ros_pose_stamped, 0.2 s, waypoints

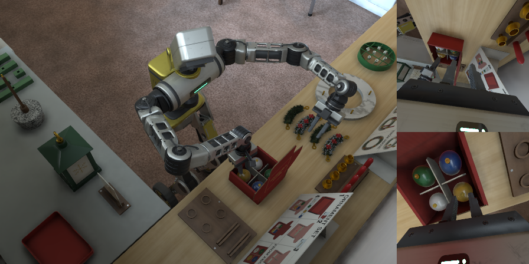R 420 -52 929, 21 -3 -98, -17 -99 -1, 26. L 548 209 1068, 0 -57 -82, 100 1 0, 30. Base. Camera 795 -673 2299, -39 38 -84, 70 71 -1
right_pose: {position: {x: 0.4203, y: -0.0516, z: 0.9292}, orientation: {x: 0.991, y: -0.084, z: 0.104, w: 0.005}}
right_gripper: {position: 0.0262}
left_pose: {position: {x: 0.5483, y: 0.2087, z: 1.0678}, orientation: {x: 0.672, y: 0.678, z: -0.212, w: 0.212}}
left_gripper: {position: 0.0303}
base: {forward: 0.0000, left: 0.0000, turn_left: 0.000}

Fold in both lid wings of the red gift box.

right_pose: {position: {x: 0.4244, y: -0.0620, z: 0.9713}, orientation: {x: 0.986, y: -0.143, z: 0.082, w: -0.010}}
left_pose: {position: {x: 0.5480, y: 0.2085, z: 1.0677}, orientation: {x: 0.672, y: 0.678, z: -0.212, w: 0.212}}
